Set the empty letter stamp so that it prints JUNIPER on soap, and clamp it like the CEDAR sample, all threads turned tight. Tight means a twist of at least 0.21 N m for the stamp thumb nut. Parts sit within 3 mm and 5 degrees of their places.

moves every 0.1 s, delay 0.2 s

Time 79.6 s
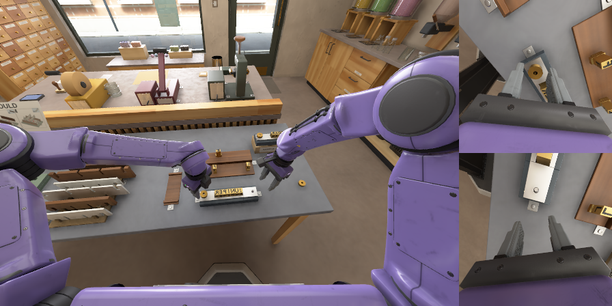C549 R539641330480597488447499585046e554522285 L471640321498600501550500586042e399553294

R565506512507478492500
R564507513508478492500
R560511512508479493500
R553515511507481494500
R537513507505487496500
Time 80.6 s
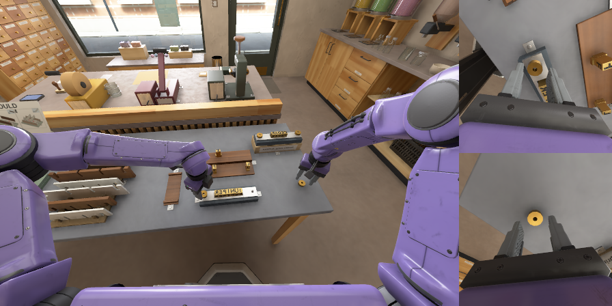C549 R580648338500600500413500550046e569526288 L472640320500600500547500588042e399554294

R499510498 L501501499500493500500
R498518497 L501503499500486500500
R498522497 L501506499500482500500
R499520498 L500510500499482500500
R499513499 L500514500500487499500
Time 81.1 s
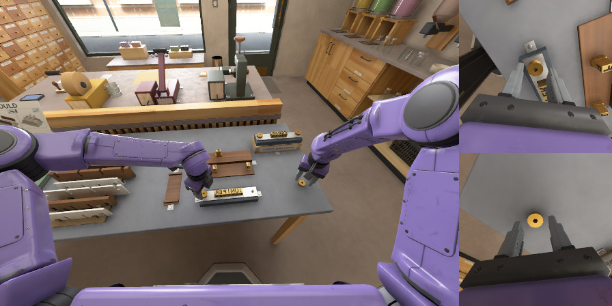C549 R580650338500600500413500550046e569527289 L472640320500600500541500591042e399554294

L500516500
L500513499
hold
hold
hold
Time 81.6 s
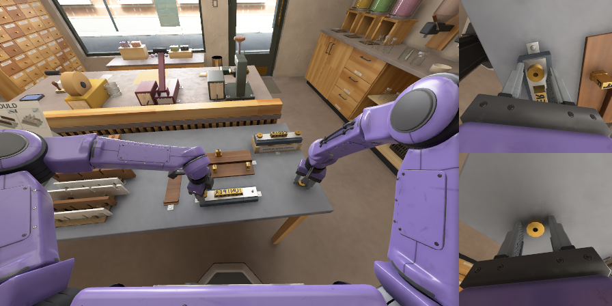C549 R579655337500600500413500550046e569530292 L473646320500600500525500597042e399557295

R501500500500500500460 L500500500500500500480
R500500500500500500460
R500500500500500500473
hold
hold
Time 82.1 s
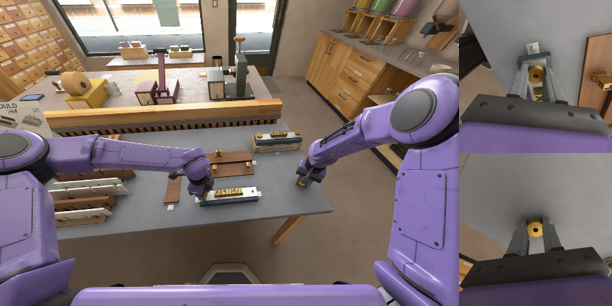C549 R579656337500600500413500550027e569531292 L473646320501600500525500597027e399558295

L499500500499500500494
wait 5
R490488498 L499500500500500501500
R477477495500499500500
R459472491500497500500
R445475488500496500500 L499500500500500500500
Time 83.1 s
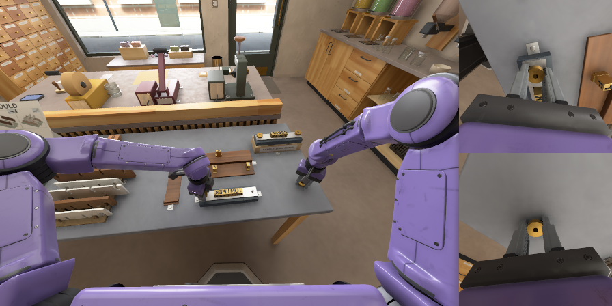C549 R579655337500600500413500550027e568530291 L472646320500600500525500597027e399558295

R437481486500496500500
R434484485500496500500
R433485485500496500500
R433485484500496501500
R433485485499496501500
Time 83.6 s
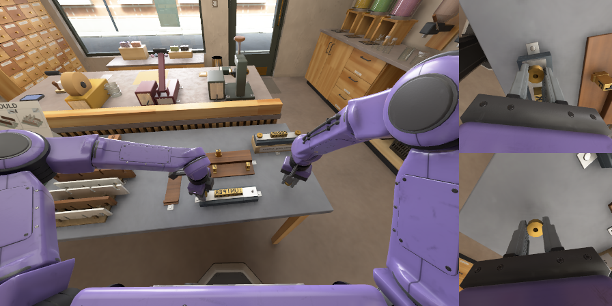C549 R558645333501600500411500546027e555522284 L473646320500600500525500597027e399558296

R434487485499496501500e473494482
R440497487499496500500e482500492
R449507489e490505503
R467510493500498501500
R483507497
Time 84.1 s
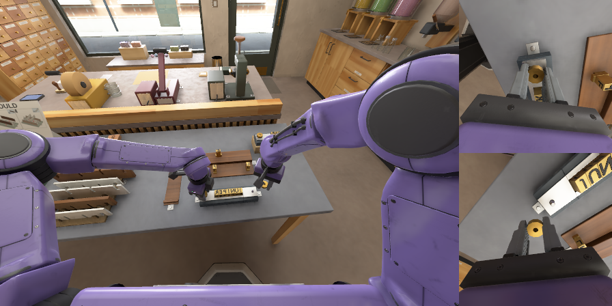C549 R531640327501600500409501540027e541518276 L473646320500600500525500597027e399558296

hold
hold
hold
R499501500
R499503501500501499500e501503504
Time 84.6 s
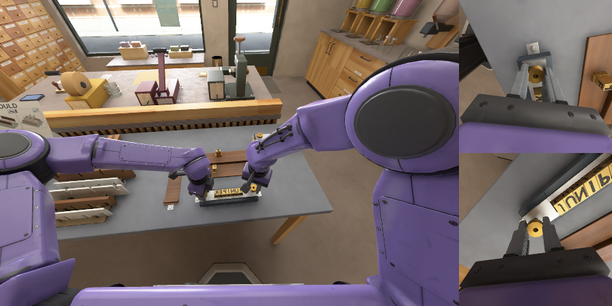C549 R522643325500600500408500539027e540520278 L473646320500600500525500597027e399558296

R499505501500504499500e501503505
R499505501500508500500e501503505
R499505500500512500500e499503503
R500505500500515500500e499503503
R500506500500516500500e500504504
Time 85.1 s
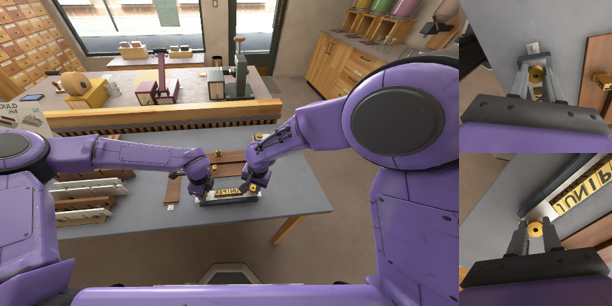C549 R522644325500600500410500544027e540521280 L473646320500600500525500597027e399558295

R500506500500515500500e499503503
R499504500500511500500e499502502
hold
hold
hold
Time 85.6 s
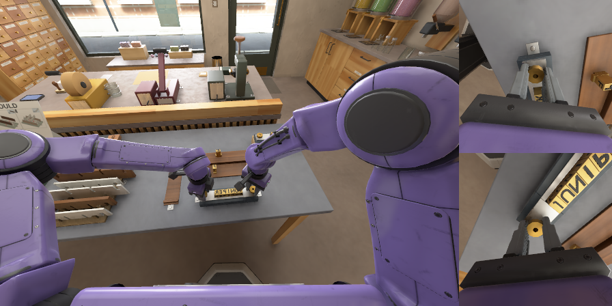C549 R522646325500600500420500561027e540522281 L473646320500600500525500597027e399558296

hold
R499501501500517500500e498501500 L499500500500523500500
R499501501500534500500e497501499 L499500500500547500500
R499501501500548500500e497501499 L499500500500566500500
R499501501500552500500e500500501 L500500500500572500500
R499501500501554500500e501500501 L500500500500573500500
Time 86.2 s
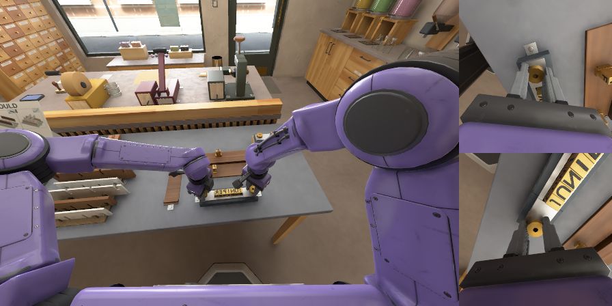C549 R522646325500600500431500572027e540522281 L472646320500600500544500590027e399557296

R499501500500554500500e500500501 L500500500500574500500
R499501500500554500500e498501500 L500500500500573500500
R499501500500554500500e493501497 L500500500500573500500
R499501500500554500500e493501497 L500500500500573500500
R499501500500554500500e495501499 L500500500500574500500
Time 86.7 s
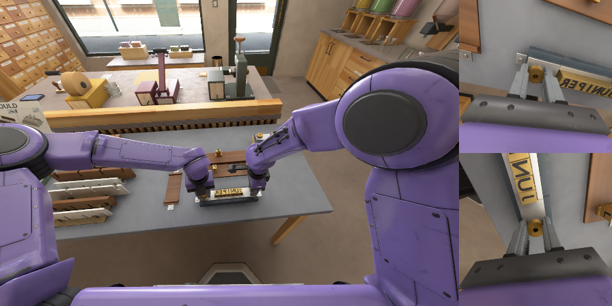C549 R522646325500600500500500600027e540522281 L473646320500600500600500508027e401554295

R499501500500554500500e498501500 L500500500500574500500
R499501500500551500500e498501500 L500500500500574500500
R499501499500537500500 L500500500500573500500
R499501499500521500500 L500500500500569500500
L500500500500550500500
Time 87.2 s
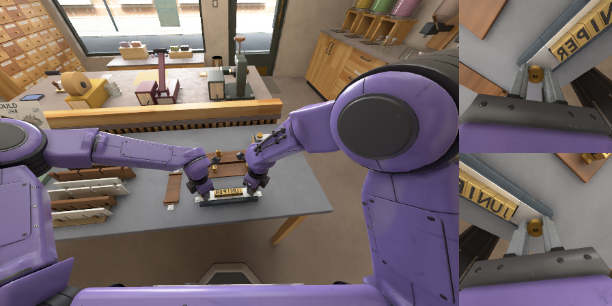C549 R522646325500600500569500572027e538522280 L472646320500600500556500417027e403551295

hold
L500500500500510500500
hold
hold
hold
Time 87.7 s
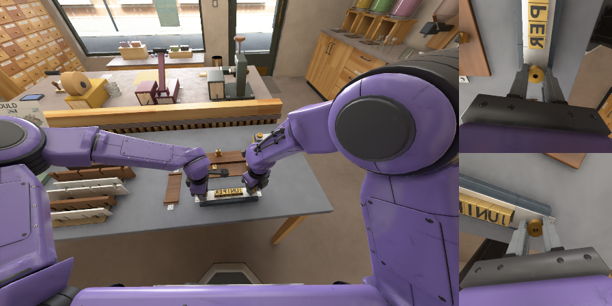C549 R522646325500600500581500559027e537522279 L472646320500600500495500400027e404550295

R499501499500500500504 L500500500500524499500
L500500500500549499500
L500500500500569500500
L500500499500575500500
L500500499500576500500
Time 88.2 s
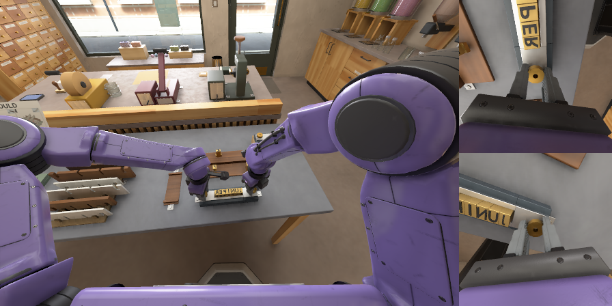C549 R522646325500600500581500558027e537522280 L472646320500600500473500404027e404550295

L500500499500576500500
L500500499500577500500
L500500499500577500500
L500500499500577500500
L500500499500573500500
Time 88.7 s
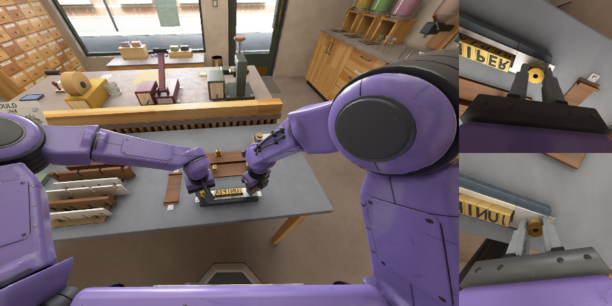C549 R522646325500600500581500558027e537522279 L472646320500600500402500479027e405548295

L500500499500552500500
R499501499500500500511 L500500499500529500511
hold
hold
hold
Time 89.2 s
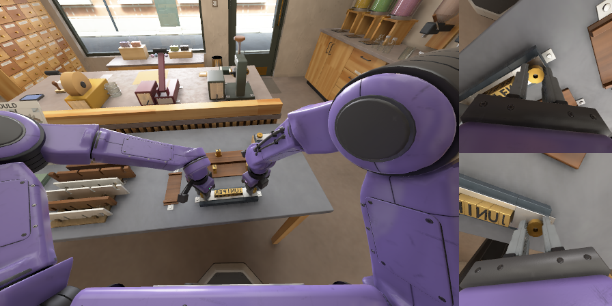C549 R522646325500600500581500558027e537522279 L473646320500600500422500562029e405547295

R500500500500496500500
R501500500500476500500
R500500500500454500500e521500509
R500500500500436500500
R500500500500429500500 L500500500500496500500
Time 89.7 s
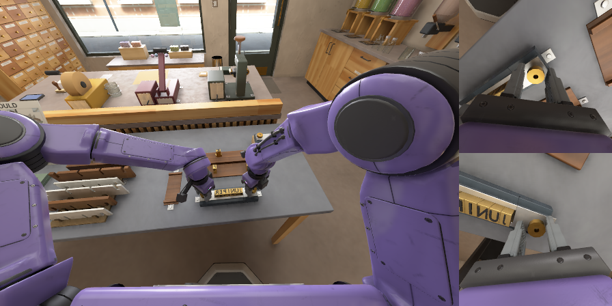C549 R522646325500600500577500564038e538522280 L473646320500600500423500564038e406547295

R501500500500427500500e532503514 L500500500500476500500
R500499500500427500500 L500500500500452500500
R500500500500427500500 L500500500500434500500
R500500500500427500500e535510513 L500500500500426500500
R500500500500427500500 L500500500500424500500e499501500
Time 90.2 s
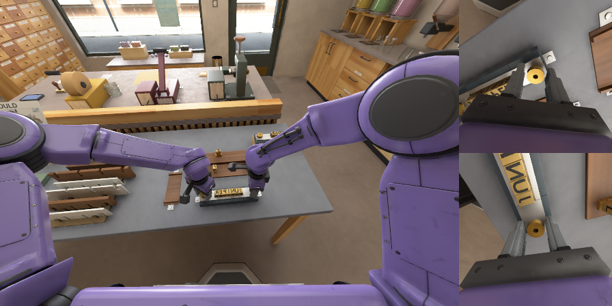C549 R522647325500600500491500600038e550523285 L473646320500600500411500546038e405548295

R500500500500427500500 L500500500500424500500
R500499500500427500500e537517513 L500499500500424500500
R500500500500428500500 L500500500500424500500
R500499500500428500500 L500500500500424500500
R500500500500427500500e534523510 L500500500500424500500
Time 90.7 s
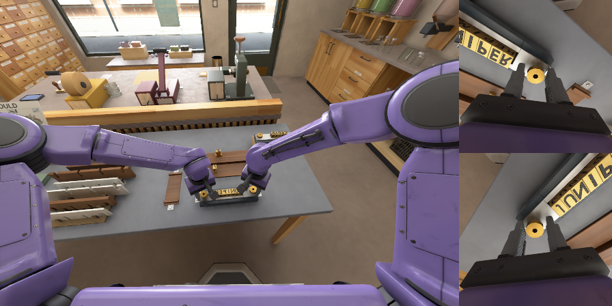C549 R522647325500600500409500541038e565528290 L473646320500600500417500444038e405549295

R500500500500427500500 L500500500500424500500
R501500500500427500500e530527509 L500500499500424500500
R500499500500427500500 L500500499500424500500
R500499500500427500500e525526506 L500500499500424500500
R500500500500427500500 L500499500500424500500
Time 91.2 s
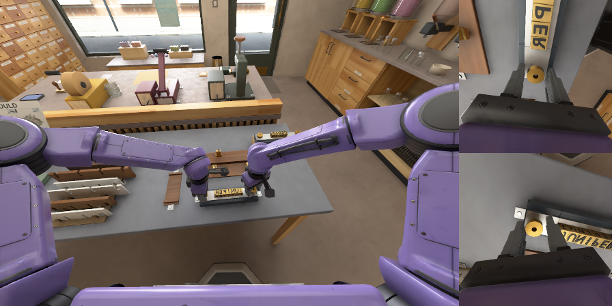C549 R522646325500600500419500441038e578537294 L473646320500600500512500401038e404551295

R500500500500427500500e521526505 L500499500500424500500
R500500501500427500500 L500500500500424500500
R500500500500431500500 L500500500500428500500
R500500500500450500500e510516502 L500500500500449500500
L500500500500472500500
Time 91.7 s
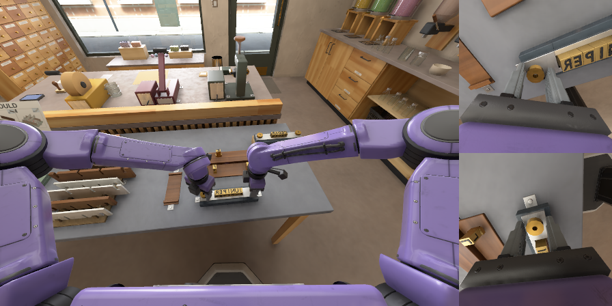C549 R522646325500600500512500401038e588548297 L473646320500600499594500465038e402553295

hold
hold
R500500500
R500500500500500500500
hold
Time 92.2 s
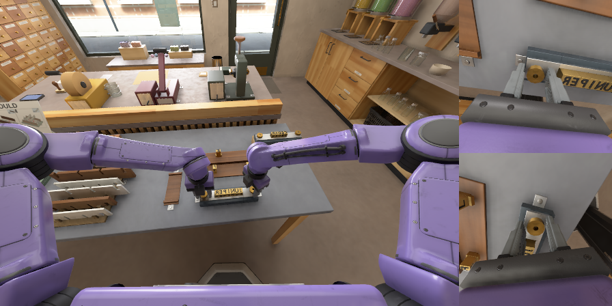C549 R522646325500600500553500415038e591552297 L473646320500600500600500509038e401554295

R500500500500500500484 L500500500500500500484
hold
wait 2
R500500501500512500500 L500500500500513500500
R500500501500534500494 L500500500500536500494
R500500501500555500500e489483498 L500500500500558500500
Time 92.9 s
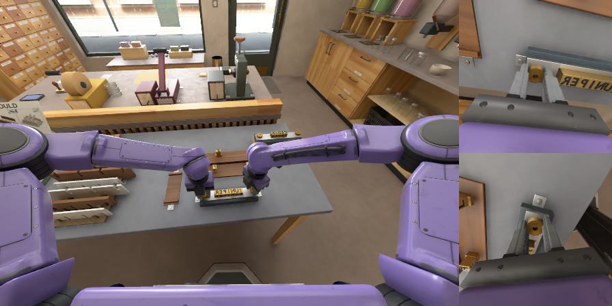C549 R522646325500600500552500415027e590552297 L473646320500600500600500509027e401554295

R500500501500567500500 L500500500500571500500
R500500500500570500500e484479496 L500500500500575500500
R500500500500571500500 L500500500501576500500
R500500500500571500500e479477495 L500500500500576500500
R500500499500572499500 L500500500500576500500
